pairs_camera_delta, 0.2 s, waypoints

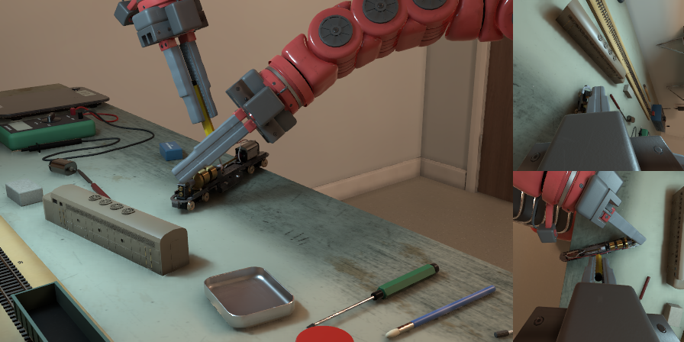R -69 -76 822, 32 93 17, -73 36 -59, 10. L -84 0 752, -76 65 -7, -64 -76 -14, 0. Camera 1140, -3 -95 -32

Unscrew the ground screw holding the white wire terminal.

R: position x=-1 y=-1 z=-1 rotation rx=-0.2 ry=+0.0 rz=+0.4 grip=-9 | L: position x=+0 y=+1 z=+1 rotation rx=+0.1 ry=+0.1 rz=-0.2
